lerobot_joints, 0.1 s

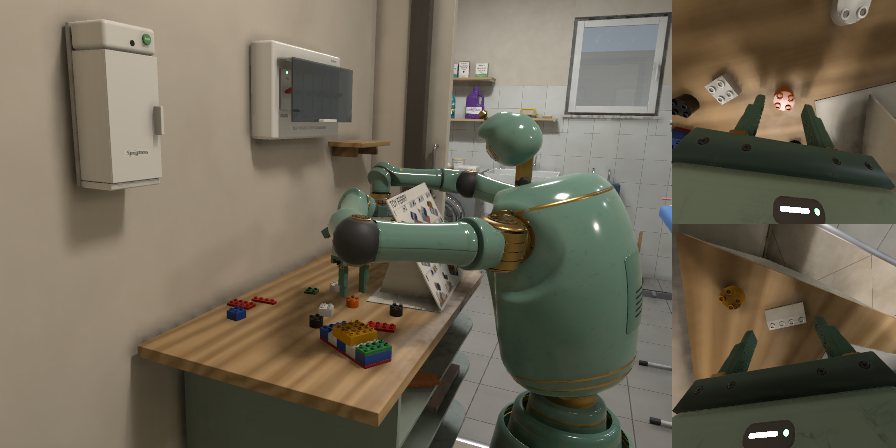R joints 118 27 -95 65 -119 113 49, 665 -202 886, 0 1 -100, -75 -66 0, 81. L joints 117 60 -92 123 -121 112 10, 470 256 862, 1 0 -100, -27 -96 0, 52. Torso joints 156. Base. Camera -188 1291 1276, 56 -81 -20, -82 -57 2
{"right_j1.pos": 117.7, "right_j2.pos": 26.7, "right_j3.pos": -95.5, "right_j4.pos": 64.6, "right_j5.pos": -118.5, "right_j6.pos": 112.9, "right_j7.pos": 49.4, "right_grip.pos": 74, "left_j1.pos": 116.6, "left_j2.pos": 60.3, "left_j3.pos": -92.0, "left_j4.pos": 122.9, "left_j5.pos": -120.7, "left_j6.pos": 112.2, "left_j7.pos": 10.3, "left_grip.pos": 47, "t1.pos": 155.9, "forward.pos": 0.0, "left.pos": 0.0, "turn_left.pos": 0.0}

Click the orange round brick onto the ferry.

{"right_j1.pos": 117.7, "right_j2.pos": 26.7, "right_j3.pos": -95.5, "right_j4.pos": 64.6, "right_j5.pos": -118.5, "right_j6.pos": 112.9, "right_j7.pos": 49.4, "right_grip.pos": 74, "left_j1.pos": 114.5, "left_j2.pos": 60.5, "left_j3.pos": -92.6, "left_j4.pos": 123.3, "left_j5.pos": -121.9, "left_j6.pos": 110.3, "left_j7.pos": 11.8, "left_grip.pos": 47, "t1.pos": 155.9, "forward.pos": 0.0, "left.pos": 0.0, "turn_left.pos": 0.0}
